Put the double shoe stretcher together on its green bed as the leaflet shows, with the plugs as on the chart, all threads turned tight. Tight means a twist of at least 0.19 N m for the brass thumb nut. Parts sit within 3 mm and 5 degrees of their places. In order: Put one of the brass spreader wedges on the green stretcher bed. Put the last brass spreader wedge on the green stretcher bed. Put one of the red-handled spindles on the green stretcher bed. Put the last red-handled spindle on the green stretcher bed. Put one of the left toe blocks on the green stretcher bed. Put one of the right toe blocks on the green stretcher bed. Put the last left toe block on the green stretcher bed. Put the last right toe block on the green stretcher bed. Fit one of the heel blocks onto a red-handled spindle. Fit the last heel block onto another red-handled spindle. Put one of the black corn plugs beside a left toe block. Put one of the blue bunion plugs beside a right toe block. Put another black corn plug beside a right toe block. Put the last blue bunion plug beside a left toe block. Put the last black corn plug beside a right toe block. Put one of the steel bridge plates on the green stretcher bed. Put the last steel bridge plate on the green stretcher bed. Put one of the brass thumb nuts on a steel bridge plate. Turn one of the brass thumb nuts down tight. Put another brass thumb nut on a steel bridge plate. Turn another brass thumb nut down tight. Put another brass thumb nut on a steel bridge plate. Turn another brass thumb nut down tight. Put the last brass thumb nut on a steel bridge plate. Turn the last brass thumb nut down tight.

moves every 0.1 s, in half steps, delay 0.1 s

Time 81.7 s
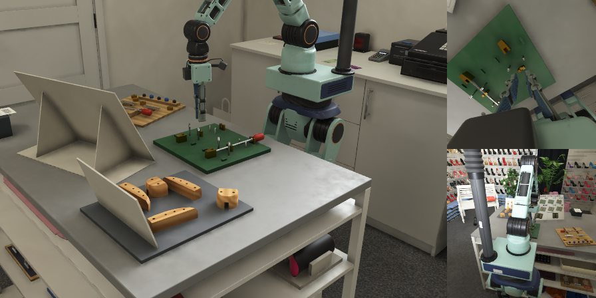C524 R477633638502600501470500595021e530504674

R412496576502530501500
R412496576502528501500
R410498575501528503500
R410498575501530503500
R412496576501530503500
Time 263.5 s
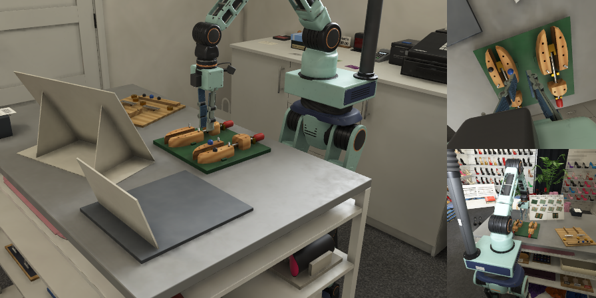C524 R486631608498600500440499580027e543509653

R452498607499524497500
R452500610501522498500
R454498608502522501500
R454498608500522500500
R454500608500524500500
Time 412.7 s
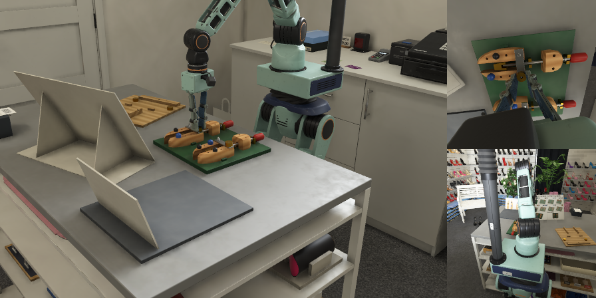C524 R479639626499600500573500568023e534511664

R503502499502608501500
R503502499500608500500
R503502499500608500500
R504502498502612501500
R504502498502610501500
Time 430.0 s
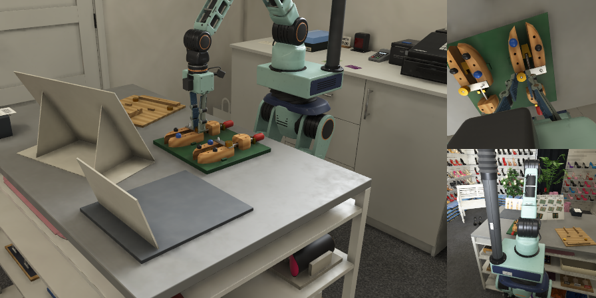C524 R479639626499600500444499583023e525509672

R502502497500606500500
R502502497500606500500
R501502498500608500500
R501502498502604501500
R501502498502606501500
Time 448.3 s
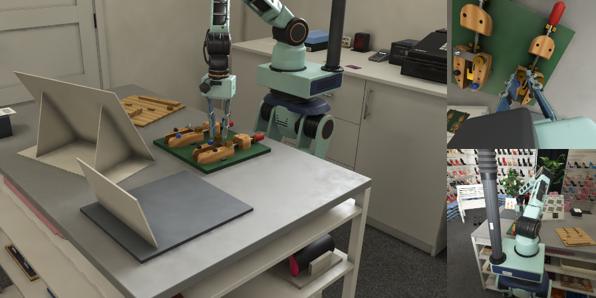C524 R496638605500600500597500474025e504521680

hold
R497500501500504500500
R499500502500540500500
R499500502500582500500
R499500502500602500500
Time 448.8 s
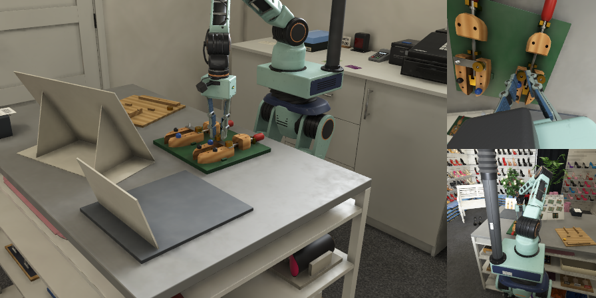C524 R496638605500600500589500454024e505520679

R499500502500606500500
R500500500500606500500
R500500500502604501500
R500500500502604501500
R500500500500604500500
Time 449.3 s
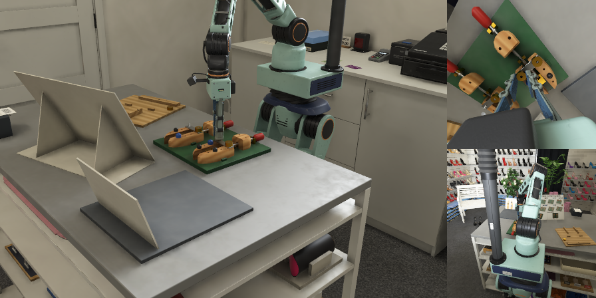C524 R496638605500600499509499400024e513516675

R501500498500604500500
R501500498502606501500
R501500498502608501500
R501500498500606500500
R501500498500604500500
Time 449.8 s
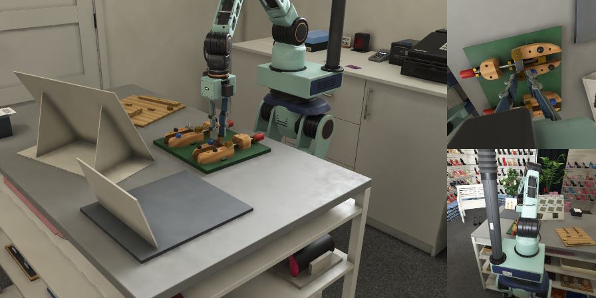C524 R496638606500600500427499432024e521513670

R501500498501606498500
R501500498501606498500
R501500498500606500500
R501500498500606500500
R499500497500606500500
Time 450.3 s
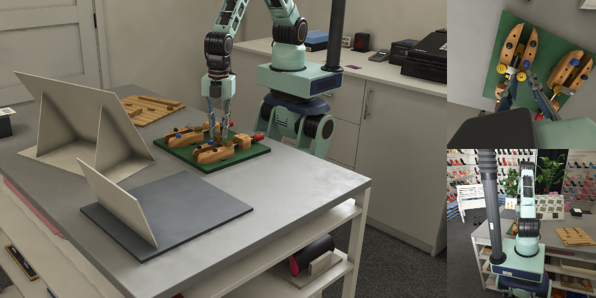C524 R496638606500600499403500523024e529512666

R499500497500606500500
R499500497500606500500
R499500497502604501500
R499502497502604501500
R499502497500608500500
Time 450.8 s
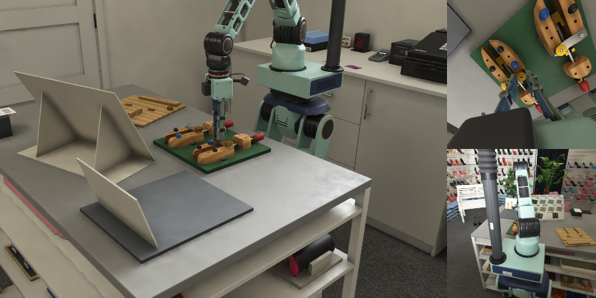C524 R496638605500600500476500597024e537512661

R500502500500608500500
R500502500502606501500
R500502500503604499500
R500502500503604499500
R500502500503604499500
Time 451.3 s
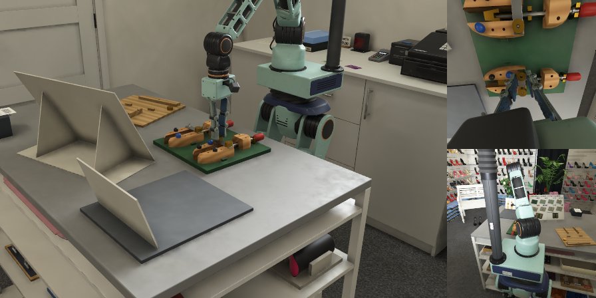C524 R496638605500600499562501578024e544514656

R500502500503606499500
R502502501503604499500
R502502501503606499500
R502502501503606499500
R502502501503606499500e534522477
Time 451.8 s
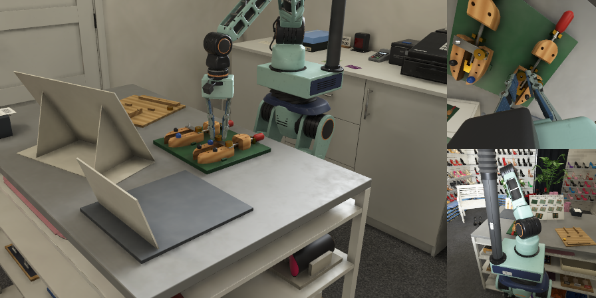C524 R496638605500600499598500480024e552517651

R503502499503600499500
R503502499500566500500
R503502499500524500500
hold
hold
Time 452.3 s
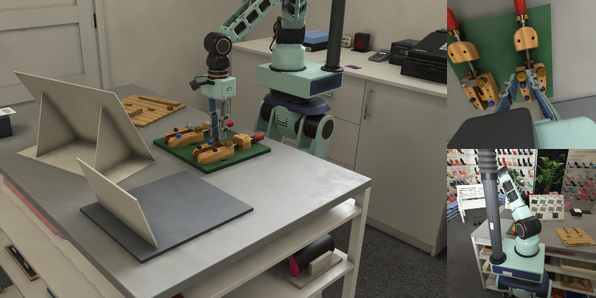C524 R496637605500600499570500428024e558521647

R503502499500498500510
R503502499500498500508
hold
hold
R499500502500494500500
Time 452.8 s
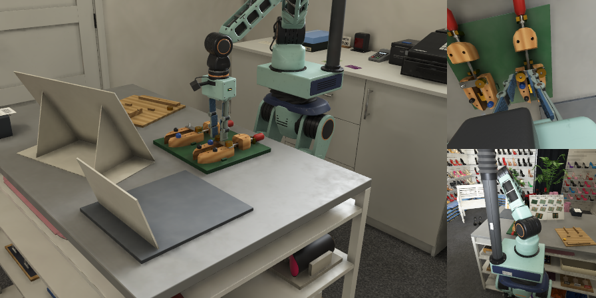C524 R496638605500600499570500429032e558521647

R500500500500460500500
R500500500500420500500
R500498500500400500500
R500498500498396499500
R500500500498398499500
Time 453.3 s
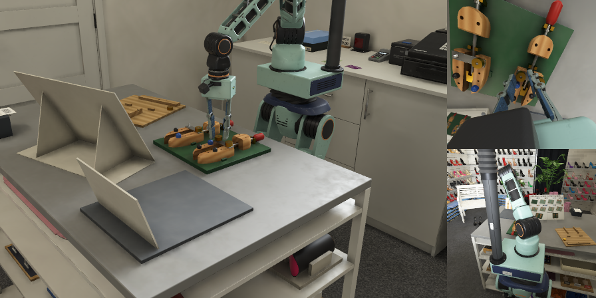C524 R496638605500600500596500471032e554518649

R499500502497396501500
R501500498497396501500
R503502492500396500500
R499502497500398500500
R499498502498398499500
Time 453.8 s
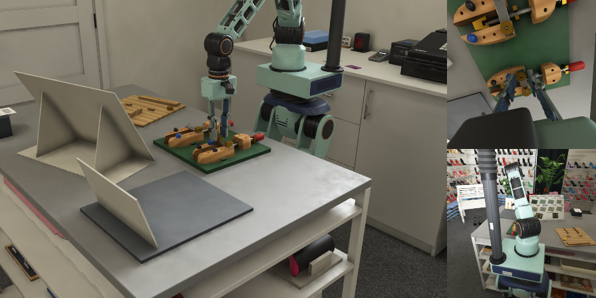C524 R496638605500600500577500564032e547514654

R500500500498396499500
R501502498500396500500
R500500500500396500500
R499498502498396499500
R499498502498398499500
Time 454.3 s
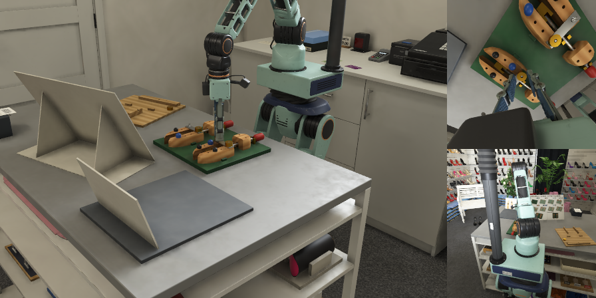C524 R496638605500600500490500599032e539512659

R500500500500396500500
R500500500500398500500
R500500500498396499500
R498500499498396499500
R500500500500396500500
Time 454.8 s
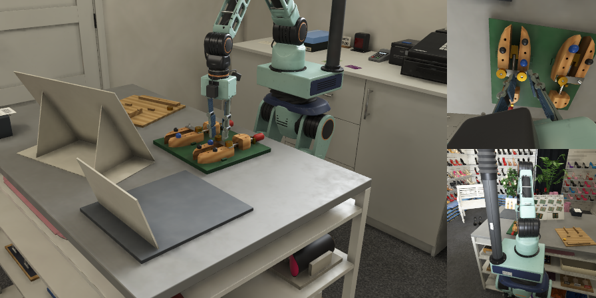C524 R496638605500600500412500547032e531512664

R500500500500398500500
R500500500500398500500
R499500502498396499500
R500500500498404499500
R500500500500436500500
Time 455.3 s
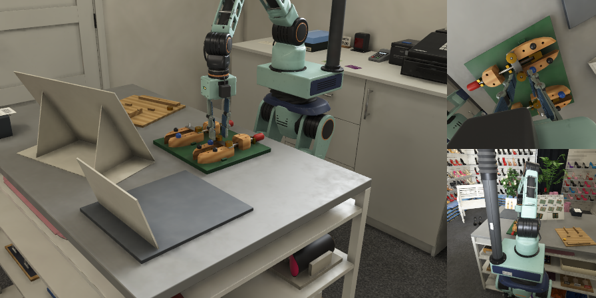C524 R496638605500600500417500445032e523513669

hold
hold
R499500502500500500481
hold
R500500500
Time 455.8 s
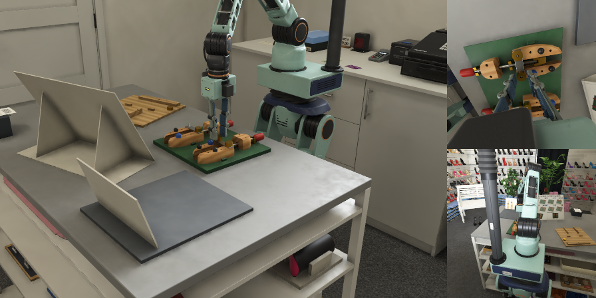C524 R496638605500600500429500429026e521513670

hold
R500500500500506500500
R500500500500542500500
R501500498500584500500
R501500498500604500500
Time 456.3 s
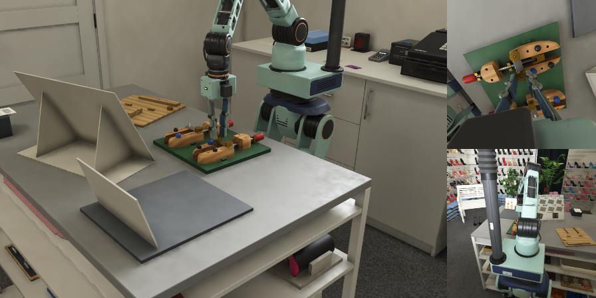C524 R496638605500600500415500447024e522513670

R501500498500608500500
R501500498500610500500
R501500498502608501500
R501500498502606501500
R501500498500608500500
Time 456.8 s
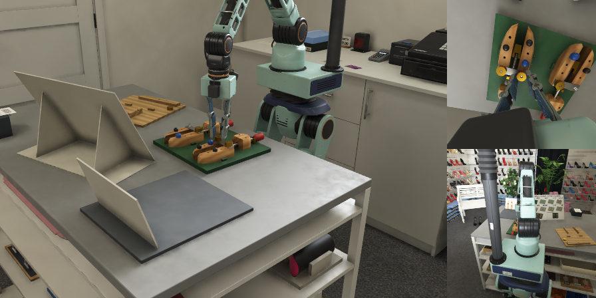C524 R496638605500600500410500544024e530512665

R501500498500610500500
R501500498500608500500
R501502498500606500500
R501502498502608501500
R501502498503608499500
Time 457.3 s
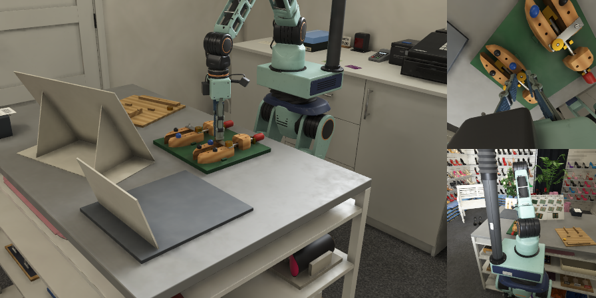C524 R496638605500600499491501600024e537512660

R501502498501608498500
R501502498502608501500e537510476
R501502498502606501500
R501502498503606499500
R501502498501606498500
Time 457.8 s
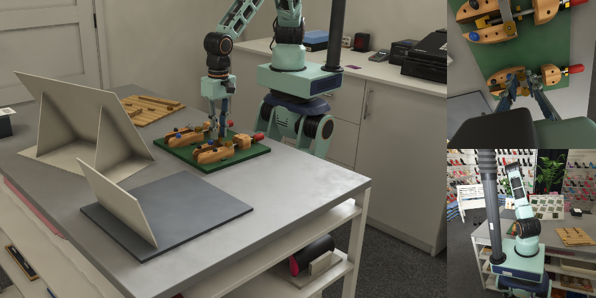C524 R496638605500600499574501567024e546514655

R503502499503610499500
R503502499503610499500
R503502499503606499500
R503502499500602500500
R503502499500566500500
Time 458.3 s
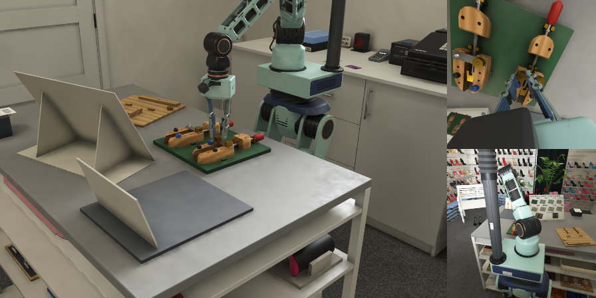C524 R496638605500600500593500463024e554518650

R503502499500526500510
R503502499501504498508
hold
hold
R499500502500494500500
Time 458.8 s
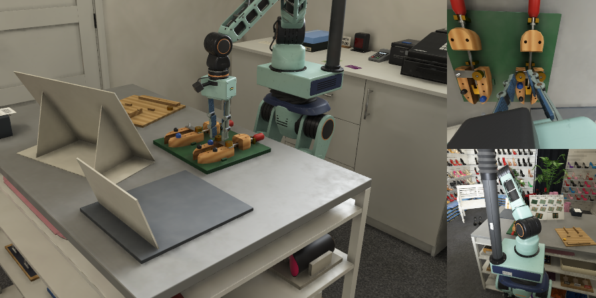C524 R496638605500600499583500445032e556519648

R500500500500460500500
R500500500499420502500
R499500502499400502500
R499500502500396500500
R500498500498398499500
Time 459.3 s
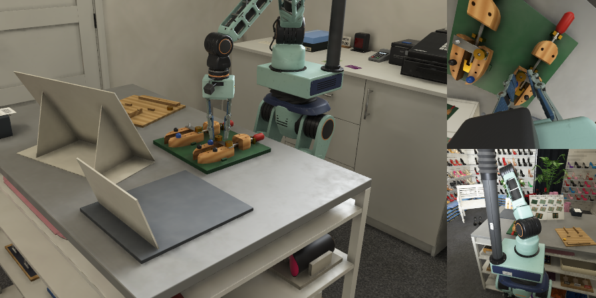C524 R496638605499600500600501501032e552517651

R501500498498396499500
R502502494500396500500
R501500498500396500500
R500500500498396499500
R499500502498398499500
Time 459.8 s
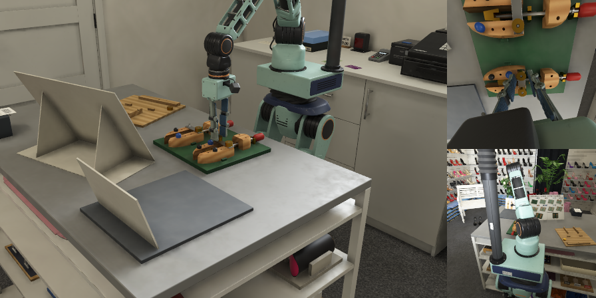C524 R496638605500600500554500584032e545514656

R500500500498398499500
R500500500500396500500
R500500500500396500500
R500500500498396499500
R497500501498398499500
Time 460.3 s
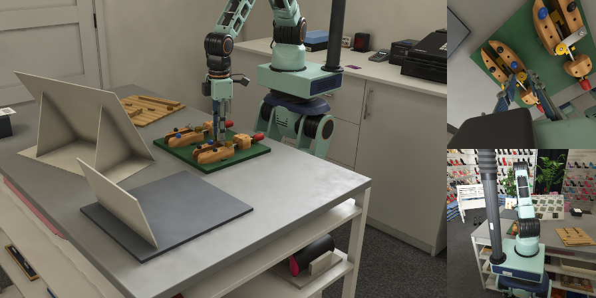C524 R496638605500600500469500595032e537512660

R500500500500404500500
R501504498500436500500
R500510500
hold
R500504500500500500500
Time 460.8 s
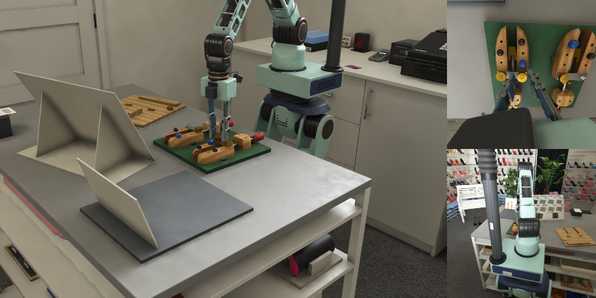C524 R496639605500600500417500555032e531512663

R500500500500500500481
hold
R500500500
hold
R500500500500504500500
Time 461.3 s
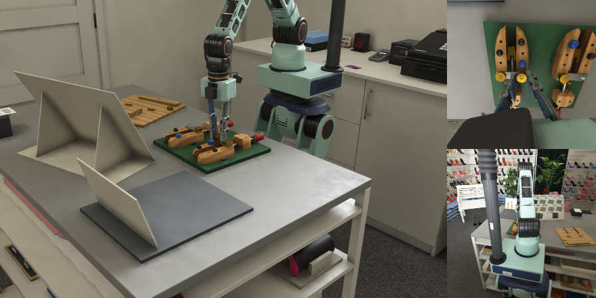C524 R496639605500600500417500555024e531513663

R502500501500536500500
R502500501500574500500
R503500499500592500500
R503500499500594500500
R503502499500594500500
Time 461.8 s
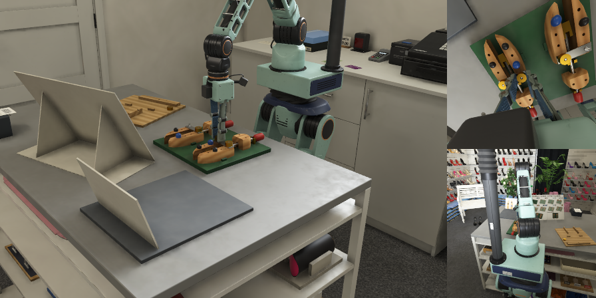C524 R496639605500600499457500590024e535513661

R503502499500592500500e533506479
R503500499501558498500
R503500499500522500500
R503500499500504500500
hold
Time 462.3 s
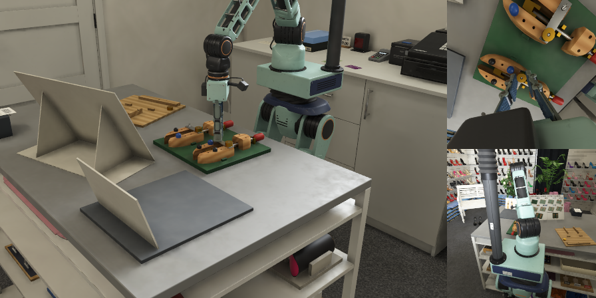C524 R496639605499600499510501600024e540513658

R503500499501498498510
R503500499501498498508
hold
hold
R498500499500494500500
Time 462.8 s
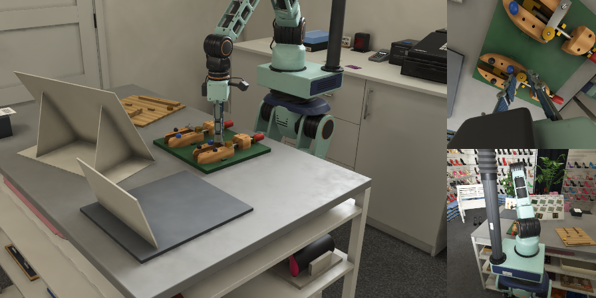C524 R496639605500600500510500600032e540513658

R498500499499460502500
R500500500499420502500
R499500502500402500500
R500500500500398500500
R500500500498396499500
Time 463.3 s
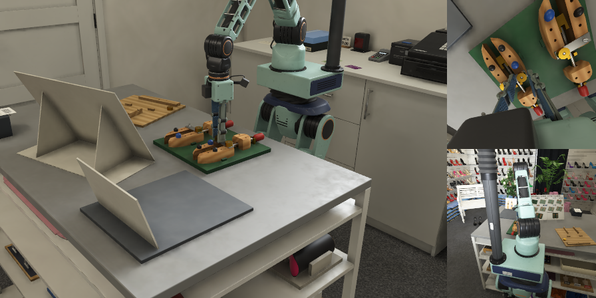C524 R496639605500600500461500592032e537513660

R500500500500398500500
R497500501500398500500
R500500500500402500500
R500500500500438500500
hold
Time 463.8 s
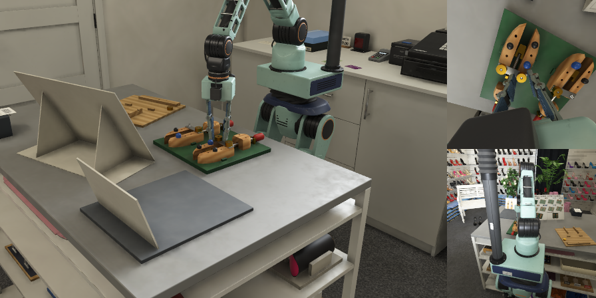C524 R496639605499600500402500520032e529513665

hold
R500500500500500500481
hold
hold
hold
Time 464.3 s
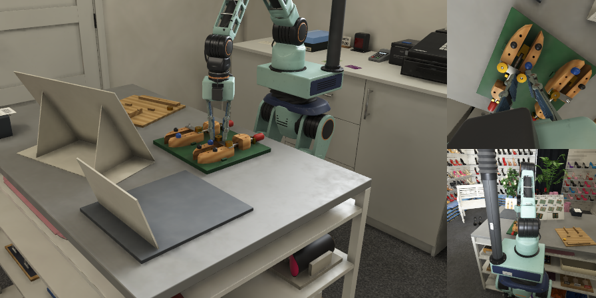C524 R496639605499600500400499509025e528513665

R500500500500506500500
R500500500500540500500
R500500500500580500500
R502500501500598500500
R502500501500604500500
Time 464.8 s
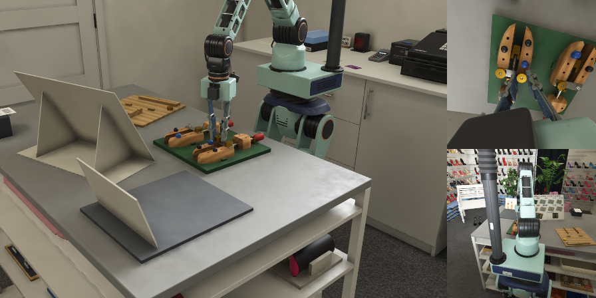C524 R496639605499600500412500548024e530513664

R502500501500604500500
R503500499501602498500
R503500499501604498500
R503500499500598500500
R503500499500564500500
